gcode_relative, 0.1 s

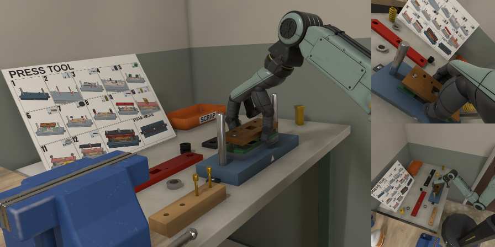R 412 225 66, 1 -5 -100, 67 74 -3, 44, tips 20 24 149, 31 91 150, 9 84 150, -13 52 67. Base. Camera -389 382 306, 97 0 -24, -2 -100 -8

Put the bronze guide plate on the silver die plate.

G91 G1 X0.0 Y0.0 Z0.0 A0.0 B0.0 C0.0 S44.0
M100 (thumb) 0.4 0.1 -1.0
